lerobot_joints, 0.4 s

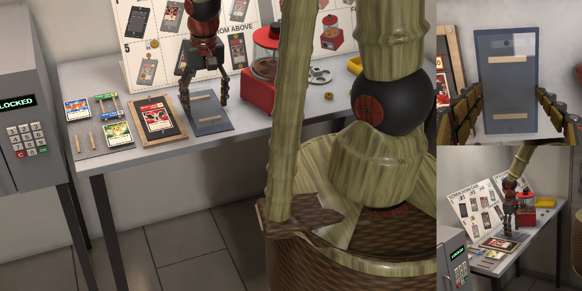R joints -31 16 34 100 1 30 21, 462 266 34, -1 0 -100, 17 -99 0, 88. Torso joints 244. Camera -567 368 775, 75 -10 -65, -13 -99 0
{"j1.pos": -31.5, "j2.pos": 16.2, "j3.pos": 34.0, "j4.pos": 99.8, "j5.pos": 0.6, "j6.pos": 30.1, "j7.pos": 21.2, "grip.pos": 67, "t1.pos": 243.9}

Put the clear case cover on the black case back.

{"j1.pos": -31.5, "j2.pos": 16.2, "j3.pos": 34.0, "j4.pos": 99.8, "j5.pos": 0.6, "j6.pos": 30.1, "j7.pos": 21.2, "grip.pos": 59, "t1.pos": 243.9}
